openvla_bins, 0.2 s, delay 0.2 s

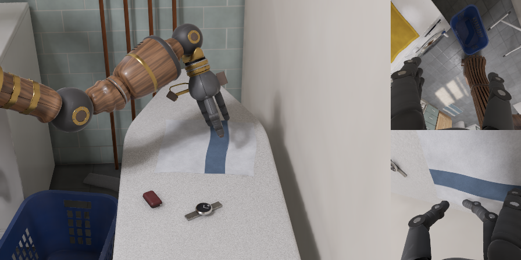R 60 -3 1503, 34 93 14, 3 -16 99, 25, tips 0 -22 145, 23 99 132, 0 21 147, -23 99 132. L -709 -391 1703, 1 84 54, 74 36 -57, 126, tips 0 76 145, 23 -74 147, 0 -74 147, -23 -74 147. Camera 1755, -1 -84 -54

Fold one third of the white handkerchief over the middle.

120 115 148 145 128 137 52 128 128 128 128 128 128 128 128 128 128 128 128 128 128 128 128 128 128 255 128 128 128 128 128 128 128 128 128 128 128 128
